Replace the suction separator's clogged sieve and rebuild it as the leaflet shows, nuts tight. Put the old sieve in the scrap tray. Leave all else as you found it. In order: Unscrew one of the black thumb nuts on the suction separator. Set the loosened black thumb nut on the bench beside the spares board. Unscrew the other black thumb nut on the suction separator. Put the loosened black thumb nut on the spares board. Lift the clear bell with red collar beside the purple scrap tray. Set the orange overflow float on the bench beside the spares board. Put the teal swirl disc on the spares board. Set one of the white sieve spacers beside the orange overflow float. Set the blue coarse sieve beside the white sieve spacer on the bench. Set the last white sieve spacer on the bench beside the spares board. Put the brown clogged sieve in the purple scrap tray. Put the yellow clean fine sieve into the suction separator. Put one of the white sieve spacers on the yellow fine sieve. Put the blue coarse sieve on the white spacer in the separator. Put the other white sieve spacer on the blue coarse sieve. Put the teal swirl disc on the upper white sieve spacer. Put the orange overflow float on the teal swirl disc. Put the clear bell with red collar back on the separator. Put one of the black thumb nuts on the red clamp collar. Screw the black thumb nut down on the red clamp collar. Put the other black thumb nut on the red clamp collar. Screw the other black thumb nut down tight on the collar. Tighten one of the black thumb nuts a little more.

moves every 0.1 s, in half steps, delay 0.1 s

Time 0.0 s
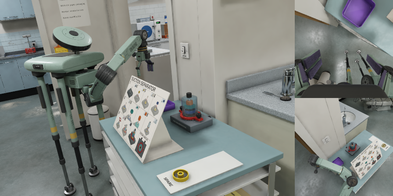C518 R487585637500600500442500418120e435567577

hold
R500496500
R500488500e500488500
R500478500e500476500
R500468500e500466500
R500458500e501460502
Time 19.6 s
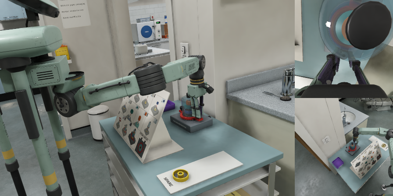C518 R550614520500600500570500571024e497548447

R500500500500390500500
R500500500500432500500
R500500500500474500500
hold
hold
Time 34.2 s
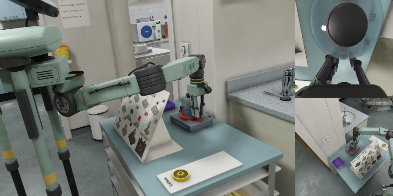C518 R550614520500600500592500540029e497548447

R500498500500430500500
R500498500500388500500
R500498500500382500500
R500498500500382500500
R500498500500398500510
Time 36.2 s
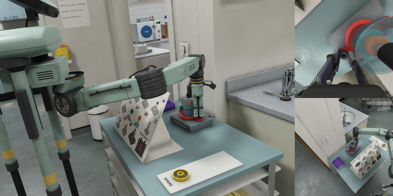C518 R550613520500600500515500599024e498551447

hold
R502500500500550500510e498500498
R502500500500600500505
R500500500500618500500
R500500500500620500500
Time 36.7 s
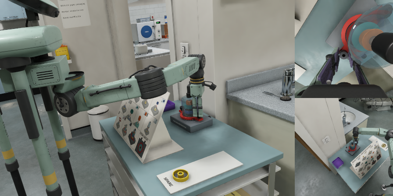C518 R550613520500600500557500582029e497550447

R500500500500620500500
R500500500500604500491
R498500500500520500500
R500500500500430500500
R500500500500388500500
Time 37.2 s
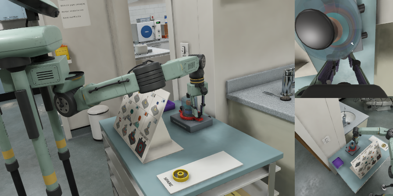C518 R550613520500600500597500526024e497547447

R500500500500380500500
R500500500500378500500e503524495
R500500498500396500510
R500500498500480500505
R500500500500570500500
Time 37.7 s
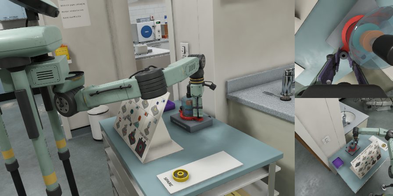C518 R550613520500600500525500597027e498552446

R500500502500610500500
R500500500500616500500
R500500500500620500500
R500500500500602500491
R500500500500520500500
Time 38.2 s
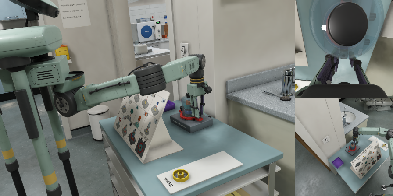C518 R550613520500600500592500540029e497548447

R500500500500432500500
R500498500500390500500
R500498500500382500500e503526495
R500498500500380500500
R500498500500400500510
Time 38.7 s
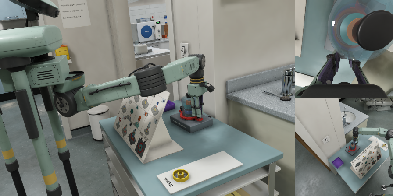C518 R550613520500600500561500579024e498550447

R500500500500480500505
R500502500500570500500
R500500500500610500500
R500500500500618500500
R500500500500622500500
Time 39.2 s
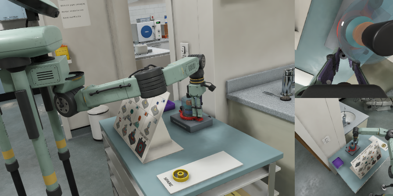C518 R550613520500600500565500576024e497550447

R500498500500602500494
R498498500500518500500
R500498500500430500500
R500496500500390500500
R500494500500380500500
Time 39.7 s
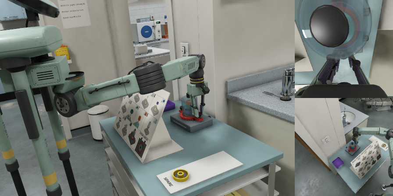C518 R550613520500600500590500544024e497548447

R500498500500382500496
R500498500500390500500
R498498500500428500500
R500498500
hold
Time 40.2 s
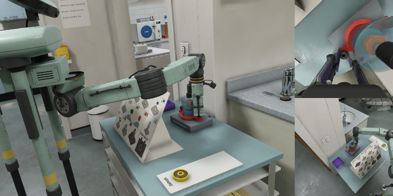C518 R550612520500600500515500599024e498551446

R500500500500500500500
R500498500500500500490
R500478498
R501456494
R502440480e492478492
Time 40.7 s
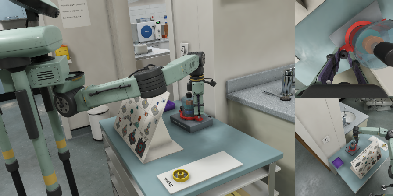C518 R550609520500600500513500599023e497550446

R500436461e484478478
R495452431
R487478411500496502500
R481504402500478502500
R475522398500458500500
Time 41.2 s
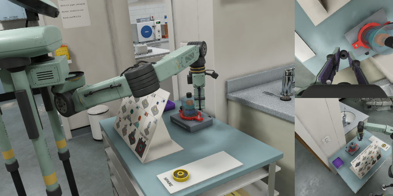C518 R548598501500600500506500600023e489546433

R473536400500444500500
R471542406500436502500
R471550408500430502500
R472556412500432500500
R472560414498440500500
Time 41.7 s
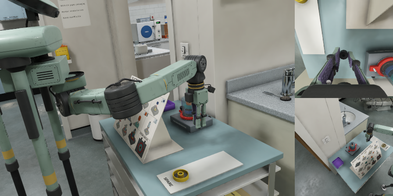C518 R541609477500600501454499589023e477553416

R474562421498452502500
R480564434500472502500
R487558456
R493546478
R497532493498500500514
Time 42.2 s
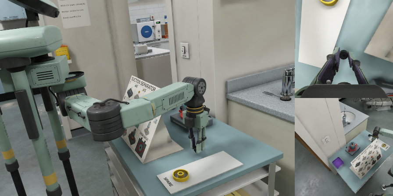C518 R535625460499600501431499572023e464564405

R500516500
R500506500
hold
hold
hold
R500478500500498500503
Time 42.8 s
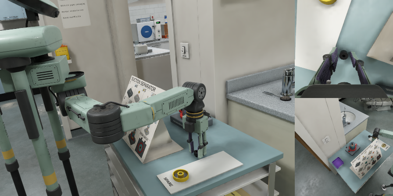C518 R535629460500600500431500572037e464565404

R500452502500494500500
R499428514500486500500
R500414529500478500500e515466514
R500412549500472500500
R500420567500468500500
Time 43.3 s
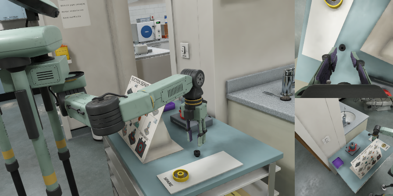C518 R535612464500600500422500563040e466557407

R499430582500466500500
R497442587500464502500
R498450596500460502500
R499456600502460500500
R497464600502460500500
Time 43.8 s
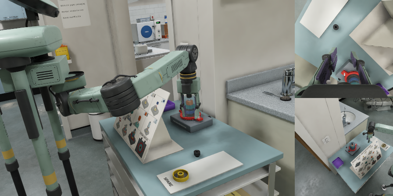C518 R534596485500600499407500536040e477550417

R496470602500460500500
R498474604500460500500
R497478606500460500500
R498484604502462500500
R498486604502464498500
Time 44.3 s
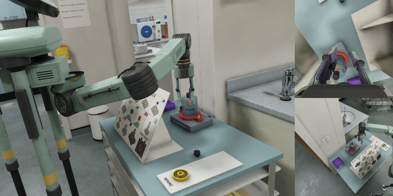C518 R534588513500600499400500498040e491545436

R497490606500466498500
R497494608500468498500
R498500602502474500500
R498504594502480500500
R498508573500488498500
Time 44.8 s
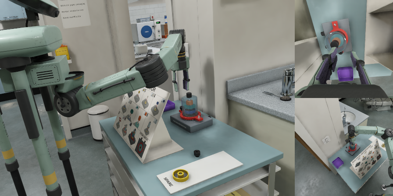C518 R533585541499600500405499468040e500544460

R500512547500496498500
R500510520
hold
R500500500
hold
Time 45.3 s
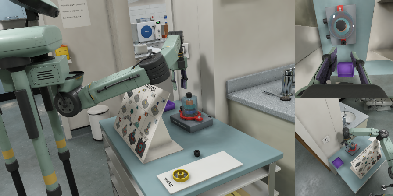C518 R533587553500600500407500463040e502545470

hold
Re493478496
Re484454497
Re478440497
Re475440501
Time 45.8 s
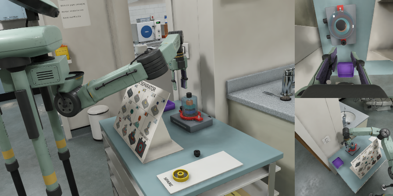C518 R533587553500600500407500463040e501540470

Re474442505
Re476448507
hold
hold
hold
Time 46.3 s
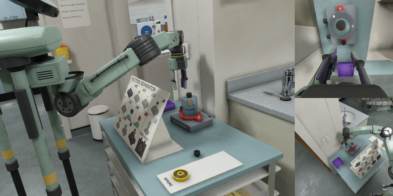C518 R533587553500600500407500463040e495526471

hold
hold
R500516498500506500495
R503534495500510500500e515532489
R504554493500516500500e524558483
R504564493500520500500e527570481
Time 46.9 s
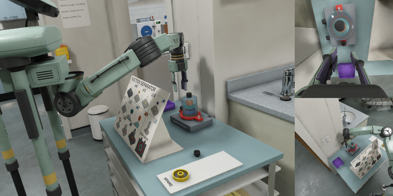C518 R533591552500600500406500467036e496529470

R504560493500518500500e522564484
R503554495500516500500e515546489
R503554497500516500500
R500554498500516500500
R500546500500514498500
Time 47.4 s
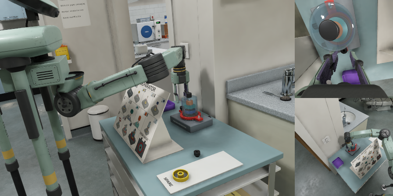C518 R534607551500600500401500483035e502544467

R500534500500510498500
R500516500
R500504500500502500500
hold
R500500500500500500480
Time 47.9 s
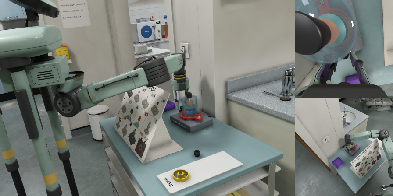C518 R534614551500600500400500491035e502547466

hold
hold
hold
hold
hold
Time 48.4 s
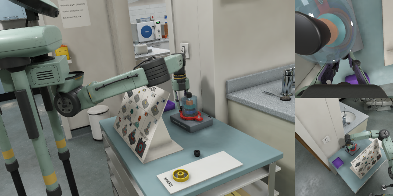C518 R534615551500600500400500491024e502547466

hold
hold
hold
hold
Re498490502
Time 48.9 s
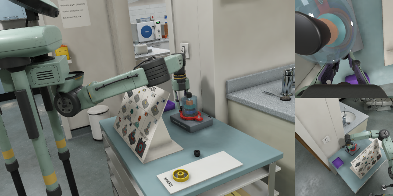C518 R534615551500600500400500491023e502547466

Re492468507
Re488454510
Re485450513
Re487462512
R500500500500500500500
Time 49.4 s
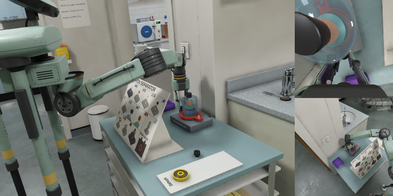C518 R534615551500600500400500491023e500538468

hold
hold
R500500500500450500504e512538490
R502500500500400500500
R502500500500384500500
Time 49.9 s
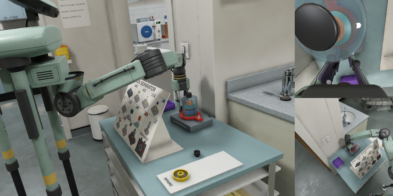C518 R534614551500600500406500466023e500540468

R502500500500382500500
R502500500500378500500
R500500500500394500510
R500500500500480500505
R500500500500572502500
